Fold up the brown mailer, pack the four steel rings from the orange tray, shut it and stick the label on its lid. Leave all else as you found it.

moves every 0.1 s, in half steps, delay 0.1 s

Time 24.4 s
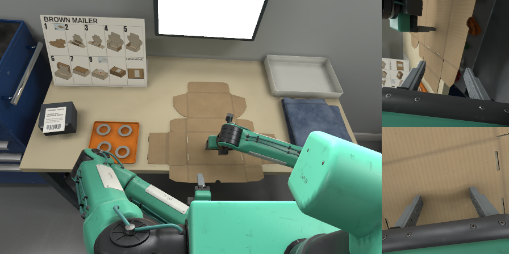C557 R548731376499595532600501500085e637685332 L525716330499556583500583444070e444679326

R507506453498500499500
R504506474
R502506489
hold
hold
R501484493497498500525 L507520492508500499500e500528473
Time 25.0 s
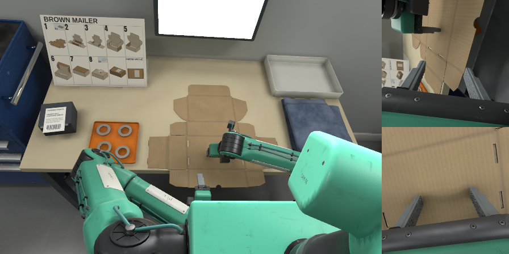C557 R549731370499595532600501500085e639687329 L525716330499556583500583444070e444679326

R502462494 L515542489518498500500e502556446
R506438502 L518554489528498501500e507566432
R512428505500500503500 L518556497537498500500e508562430
R525430514501498508500 L514550515540500500500e504550437
R538440520501498511500 L509538532537500500500e498536448
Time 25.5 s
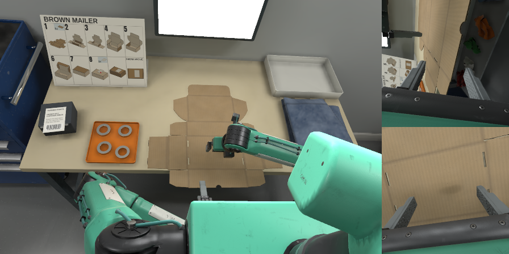C557 R551717370496595531600504502110e643682332 L529728330498533595501595467070e446694310

R549448526500496516500 L506526548526500501500e488522455
R556458527500496518500 L503514558513502501500e482510466
R559466530501496520500 L498506560506502500500e485496490
R559472530501496520500 L498502554
R560478531501496520500 L498500536
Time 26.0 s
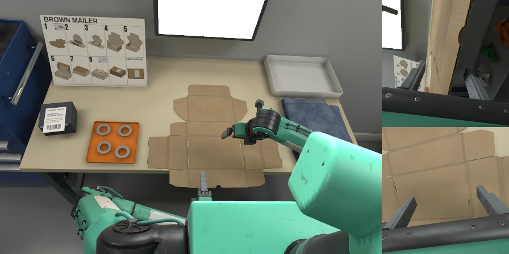C557 R564707378481593531598518505110e657677328 L530733343498520598501598480070e443697304

R560484531501496520500
R556488527501496517500 L500498500
R544490523501496514500
R524494513501498508500
hold
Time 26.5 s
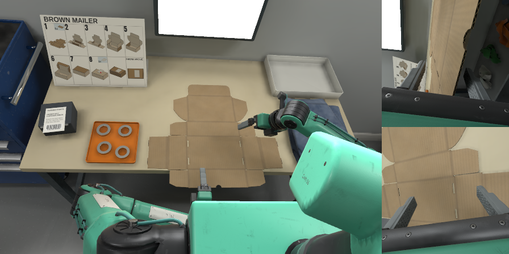C557 R578703385466589531594533509110e673673319 L530733346498520598501598480070e443696305

hold
hold
hold
hold
R498498496
hold
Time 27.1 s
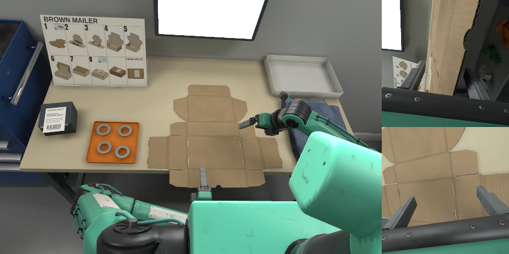C557 R578704386466589531594533508110e674672318 L530733346498520598501598480070e443696305

R497500497
hold
hold
R515494510501498508500 L498498499500500500460
R531492522500496516500 L498498499500500500460
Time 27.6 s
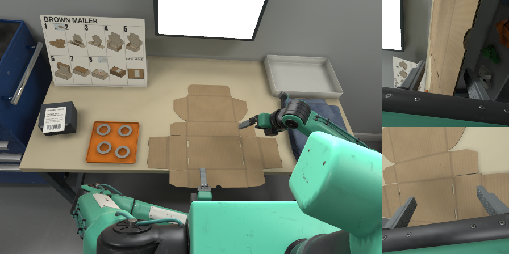C557 R578704385465589531594534509110e674672318 L530733346498520598501598480070e443696305

R548490534500494521500 L501498498500500500460
R554486539500494527500 L501498498500500500460
R557484544501494533500 L498500499500500500473
R554484545502494534500 L498496499503500500500
R549482548502492534500 L498486493511500502500
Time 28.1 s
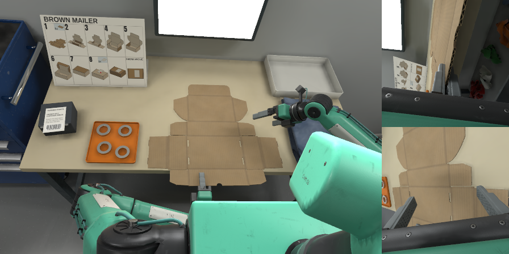C557 R591701396444578528582555513110e682669311 L530732346498520598501598480003e443696305

R543480548502492537500 L499470489523500501500
R536480547502492537500 L502466486528502501500e504508490
R526482544502492537500 L502468486530502499500e501514474
R511482542502492537500 L500474484531502501500e501518466
R503482540502494537500 L498476487533502499500e502520464
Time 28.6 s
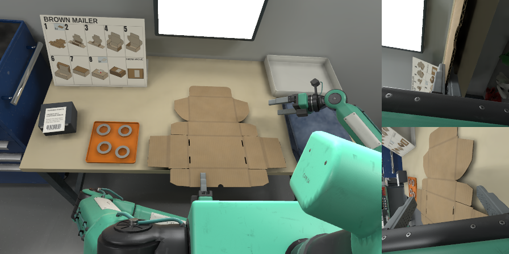C557 R601696409419554524559578520110e682672308 L531725344499498600500600502003e444698302

R496482539501494535500 L498474490533500499500e502518467
R493482536501492535500 L498472493534500501500e504516469
R490482533502492537500 L500470494534500501500e505514473
R488482532502494537500 L500470494533500499500e504512477
R485482532501494535500 L500474494527500500500e506508490
